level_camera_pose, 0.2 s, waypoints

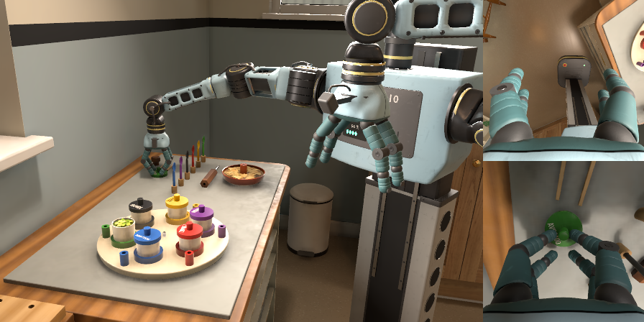R -277 522 1396, 0 100 0, 100 0 3, 17, tips 19 -17 131, 19 16 131, -19 15 131, -19 -18 131. L 176 226 626, 0 100 0, -68 0 74, 112, tips 19 66 131, 19 -66 131, -19 -66 131, -19 66 131. Base. Camera 561, 1 33 94, 100 -2 0
R431630599500600500600500503017t500500500i500500500m500500500r500500500 L544557407500600500432500574112t500500500i500500500m500500500r500500500 B500500500

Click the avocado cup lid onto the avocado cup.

R431630599500600500600500503009t500504500i500495500m500495500r500504500
